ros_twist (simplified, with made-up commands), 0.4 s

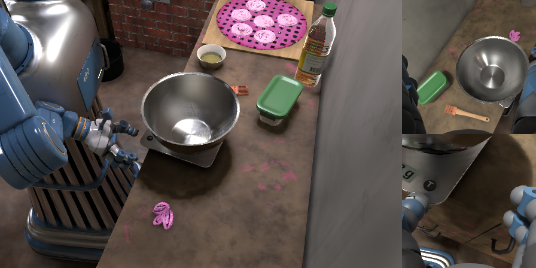R 312 -179 57, 86 7 -50, 15 -98 12, 80, tips 0 -52 116, 15 50 118, -15 50 118. L 421 24 400, 46 -73 -51, -89 -39 -23, 115, tips 0 72 116, 15 -71 117, -15 -71 117. Camera 548 -742 858, -5 61 -79, 100 10 1

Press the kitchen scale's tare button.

right_twist: {linear: {x: 0.077, y: 0.012, z: -0.013}, angular: {x: 0.00, y: 0.00, z: 0.00}}
right_gripper: {position: 0.080}
right_thumb: {thumb_x: 0.000, thumb_y: 0.000, thumb_z: 0.000}
right_index: {index_x: 0.000, index_y: 0.000, index_z: 0.000}
right_middle: {middle_x: 0.000, middle_y: 0.000, middle_z: 0.000}
left_twist: {linear: {x: 0.000, y: 0.000, z: 0.000}, angular: {x: 0.00, y: 0.00, z: 0.00}}
left_gripper: {position: 0.115}
left_thumb: {thumb_x: 0.000, thumb_y: 0.000, thumb_z: 0.000}
left_index: {index_x: 0.000, index_y: 0.000, index_z: 0.000}
left_middle: {middle_x: 0.000, middle_y: 0.000, middle_z: 0.000}
